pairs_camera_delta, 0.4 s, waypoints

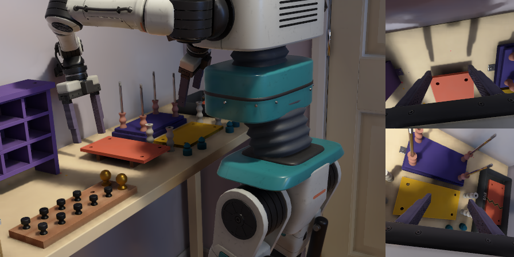R -11 -112 1642, -14 70 70, 44 -59 68, 94. L -307 17 1533, 17 96 21, 52 -27 81, 94. Base. Camera 510, -4 -96 -29

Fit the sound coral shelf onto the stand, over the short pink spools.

R: position x=-42 y=+45 z=-154 rotation rx=-11.7 ry=+3.0 rz=+0.5 | L: position x=+0 y=-1 z=+0 | base forward=+0 left=+0 turn_left=+0.0
